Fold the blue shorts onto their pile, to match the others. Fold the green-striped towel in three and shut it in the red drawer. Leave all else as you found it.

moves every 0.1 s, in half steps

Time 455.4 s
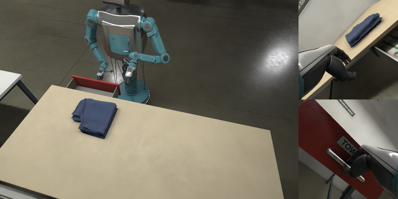C552 R369810543482570431483429432001t515534623i517550623m504551623e348742629 L452759499495598480523521595040t515480624i521426625m504426625e526739555

hold
Rt503530487
hold
hold
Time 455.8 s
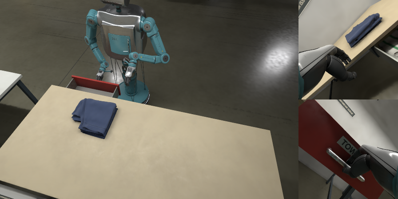C552 R368810542483570431483429432001t515534623i517550623m504551623e348742629 L451759499495598480523521595040t515480624i521426625m504426625e526739555

R497500492500500500500
R497500484
R494496475t502528487
R492492469
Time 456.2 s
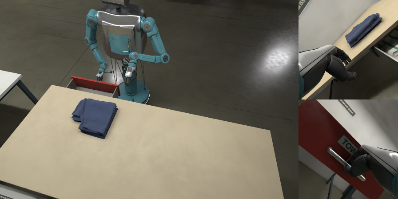C552 R368811539483570431483429432000t515537622i517550623m504550623e348742628 L451759499495598480523521595040t515480624i521426625m504426625e526739555

R490492465
R490490463
R489490461
R488490458
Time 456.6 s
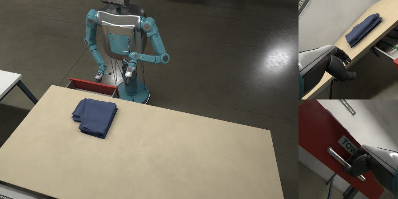C552 R366811534483570431483429432000t515537622i517550623m504550623e348743624 L451759499495598480523521595040t515480624i521426625m504426625e526739555

R487490456t502526488i502486494
R486490454
R488488453i500487494
R488488453i495492496
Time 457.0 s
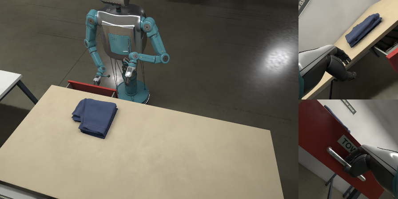C552 R364811524483571431483429432000t515537622i526547623m504548622e349745619 L451759499495598480523521595040t515480624i521426625m504426625e526739555

R490488451t501527487i494494496m500498499
R488486451
R486486452i499490495
R486484454t505525489i499486493m501497498
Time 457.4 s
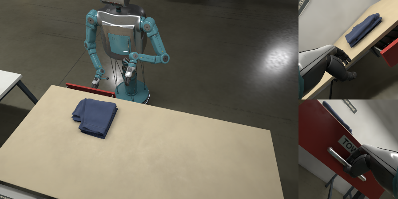C552 R362812516483571431483429432000t514538622i522548623m504548622e349746613 L451759499495598480523521595040t515480624i521426625m504426625e526739555

R486484454t505524489
R487484456i497487493
R488484458
R489484461
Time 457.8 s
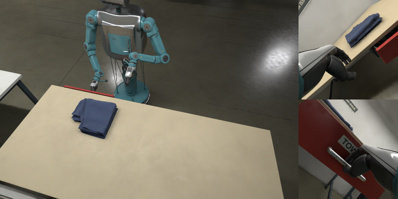C552 R360811508483571431483429431000t515537622i523547623m505548622e350746607 L451759499495598480523521595040t515480624i521426625m504426625e526739555

R490484463i497488494
R490484465
R492482469
R491482473
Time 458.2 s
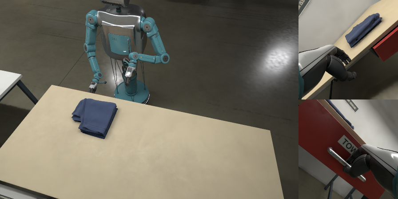C552 R359811502483571431483429431000t514537622i520548623m505548622e351746602 L451759499495598480523521595040t515480624i521426625m504426625e526739555

hold
hold
hold
R494484489
R494486483
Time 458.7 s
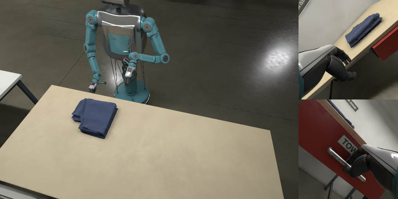C552 R358811501483571431483429431000t514537622i519547623m505547622e351746600 L451759499495598480523521595040t515480624i521426625m504426625e526739555

R494488481
R494488481
R494490481
R494490481
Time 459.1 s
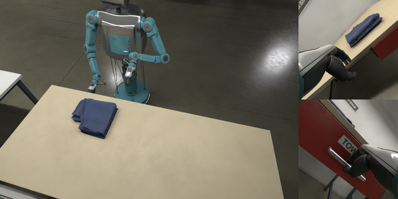C552 R357811498483570431483429432000t514537622i519548623m505548622e352746597 L451759499495598480523521595040t515480624i521426625m504426625e526739555

R494490483
R494490487i500487493
R496490493
R496490493
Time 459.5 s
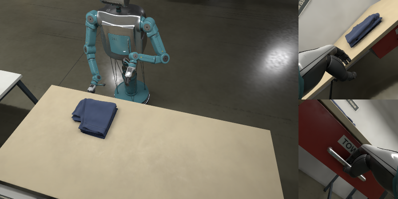C552 R357811495483570431483429432000t515537622i521548623m505548622e353746595 L451759499495598480523521595040t515480624i521426625m504426625e526739555

R497490491
R496490489
R496490487
Rt504525489i499489494
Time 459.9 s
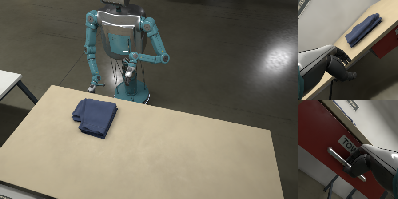C552 R357812495483570431483429432000t515537622i521546622m505547621e353746594 L451759499495598480523521595040t515480624i521426625m504426625e526739555

R496490487t504526488
Rt504527488i499487493m500497499
hold
hold
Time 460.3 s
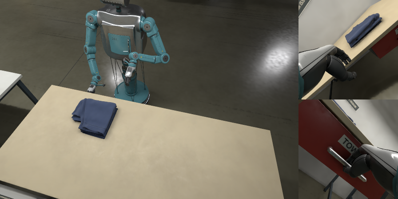C552 R356812494483570431483429432000t514537622i521545622m505546621e353746593 L451759499495598480523521595040t515480624i521426625m504426625e526739555

R497490497t502514495i499494497m500499499 Lt500506500i500495500m500495500
R499492504t500501500i499500500m500501500 Lt500511500i500489500m500489500
R501494504498500501500t500499500i500501500m500502500 Lt500516500i500485500m500484500
R501496504498500501500t500500499i500502500m500502500 Lt500518500i500483500m500483500
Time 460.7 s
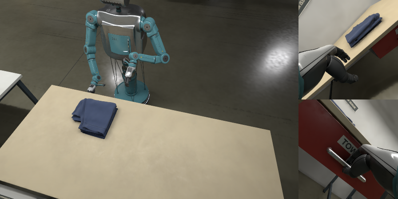C552 R357811495482569430483428433000t514533623i520547622m505547621e353746594 L451759499495598480523521595066t515494624i521412626m504412626e526739555

Rt500500499i500502500m500503500 Lt500517500i500483500m500483500
R501500502t500500499i500503500m500503500 Lt500515499i500488500m500484500
Rt500493500i500514502m500514502 Lt500510498i500492498
R499500503t501486501i500519503m500519503 Lt500505499i500496499
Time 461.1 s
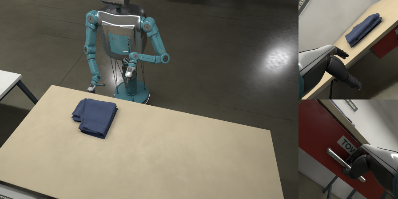C552 R357811495482569430483428433013t514529623i520556624m505557622e353746594 L451759499495598480523521595096t515511623i521398625m504394626e526739555

R501496508t501486501i501517502m499516503
R504488511t501494501i501510501m499510502
R505484515t500501500i501505500
R504482518t500503500
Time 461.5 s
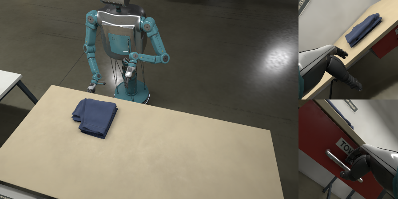C552 R357808497482569430483428433035t515521624i521570625m504570625e351746598 L451759499495598480523521595096t515512623i521394624m504393626e526739555

R505478520m500501500
R506476523
R506476525
R506476525t500497500i500504500m500504500
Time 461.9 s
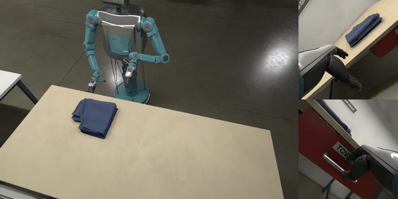C552 R358804502482570430483428433034t515522624i521571625m504571625e348745605 L451759499495598480523521595096t515512623i521394624m504393626e526739555

R507476527502500499500t500491500i500510500m500510500
R506476532504500499500t500486500i500515500m500515500
R505476532504500499500t500483500i500517500m500517500
R506476532504500499500t500482500i500517500m500517500
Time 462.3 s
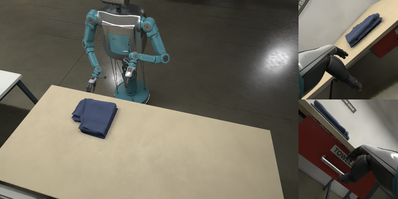C552 R360798509483571432483430431068t515506624i521589625m504589625e345744613 L451759499495598480523521595096t515512623i521394624m504393626e526739555

R506476532504500499500t500485501i500514501m500517500
R507476533504500499500t500485499i500514499m500515500
R505478532504500499500
R504480530504500499500
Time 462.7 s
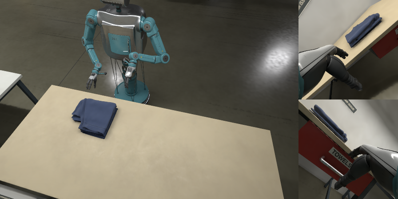C552 R361794515484574434482432429096t515490624i521605625m504605625e342741621 L451759499495598480523521595096t515512623i521394624m504393626e526739555

R504482530504500499500
R506484530504500499500
R505486526
R502488525502500499500
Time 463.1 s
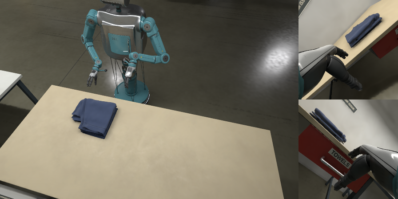C552 R362790522484575436481434427096t515488623i521606624m504606625e340739626 L451759499495598480523521595096t515512623i521394624m504393626e526739555

R501490523503500501500
R502490518503500501500
R501494510502500499500
R501498502
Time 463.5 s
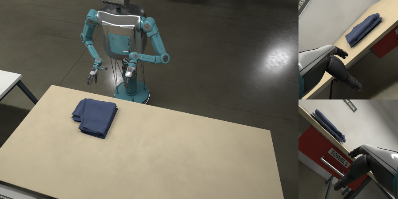C552 R362789525484577438481436426096t515488623i521606624m504606625e339737629 L451759499495598480523521595096t515512623i521394624m504393626e526739555

hold
hold
hold
hold
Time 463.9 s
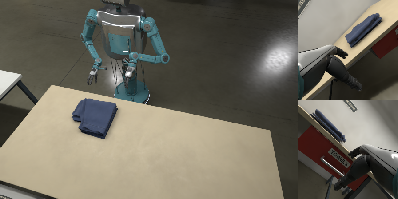C552 R362789525484577438481436426096t515488623i521606624m504606625e339737629 L451759499495598480523521595096t515512623i521394624m504393626e526739555

hold
hold
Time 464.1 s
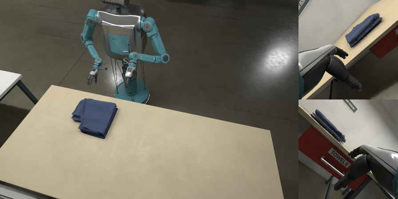C552 R362789525484577438481436426096t515488623i521606624m504606625e339737629 L451759499495598480523521595096t515512623i521394624m504393626e526739555

hold
hold
hold
hold
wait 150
done
